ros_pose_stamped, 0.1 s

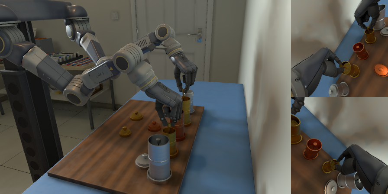R 659 -172 133, 0 0 -100, 99 16 0, 1, tips 15 34 124, 16 57 125, 7 44 68, -10 42 60, -22 40 55. L 659 47 168, 0 0 -100, -86 50 0, 1, tips 15 -35 125, 16 -58 126, 6 -44 68, -10 -41 60, -22 -40 55. Base. Camera 815 -764 458, -34 87 -36, 94 35 -5
right_pose: {position: {x: 0.6585, y: -0.1722, z: 0.1333}, orientation: {x: -0.646, y: -0.763, z: 0.000, w: 0.001}}
right_gripper: {position: 0.0014}
right_thumb: {thumb_x: 0.0150, thumb_y: 0.0341, thumb_z: 0.1242}
right_index: {index_x: 0.0161, index_y: 0.0573, index_z: 0.1255}
right_middle: {middle_x: 0.0066, middle_y: 0.0438, middle_z: 0.0683}
right_ring: {ring_x: -0.0104, ring_y: 0.0415, ring_z: 0.0605}
right_little: {little_x: -0.0216, little_y: 0.0401, little_z: 0.0546}
left_pose: {position: {x: 0.6586, y: 0.0473, z: 0.1678}, orientation: {x: 0.498, y: -0.867, z: 0.000, w: 0.001}}
left_gripper: {position: 0.0009}
left_thumb: {thumb_x: 0.0152, thumb_y: -0.0354, thumb_z: 0.1246}
left_index: {index_x: 0.0162, index_y: -0.0583, index_z: 0.1255}
left_middle: {middle_x: 0.0064, middle_y: -0.0443, middle_z: 0.0681}
left_ring: {ring_x: -0.0097, ring_y: -0.0412, ring_z: 0.0603}
left_little: {little_x: -0.0216, little_y: -0.0405, little_z: 0.0551}
base: {forward: 0.0000, left: 0.0000, turn_left: 0.000}

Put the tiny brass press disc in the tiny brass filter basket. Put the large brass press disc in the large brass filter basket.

right_pose: {position: {x: 0.6586, y: -0.1728, z: 0.1166}, orientation: {x: -0.646, y: -0.763, z: 0.000, w: 0.000}}
right_gripper: {position: 0.0000}
right_thumb: {thumb_x: 0.0160, thumb_y: 0.0388, thumb_z: 0.1228}
right_index: {index_x: 0.0167, index_y: 0.0526, index_z: 0.1241}
right_middle: {middle_x: 0.0066, middle_y: 0.0437, middle_z: 0.0688}
right_ring: {ring_x: -0.0105, ring_y: 0.0417, ring_z: 0.0604}
right_little: {little_x: -0.0212, little_y: 0.0400, little_z: 0.0544}
left_pose: {position: {x: 0.6580, y: 0.0466, z: 0.1433}, orientation: {x: 0.499, y: -0.867, z: 0.000, w: 0.000}}
left_gripper: {position: 0.0000}
left_thumb: {thumb_x: 0.0160, thumb_y: -0.0397, thumb_z: 0.1234}
left_index: {index_x: 0.0168, index_y: -0.0536, index_z: 0.1242}
left_middle: {middle_x: 0.0064, middle_y: -0.0441, middle_z: 0.0686}
left_ring: {ring_x: -0.0098, ring_y: -0.0415, ring_z: 0.0608}
left_little: {little_x: -0.0214, little_y: -0.0405, little_z: 0.0552}
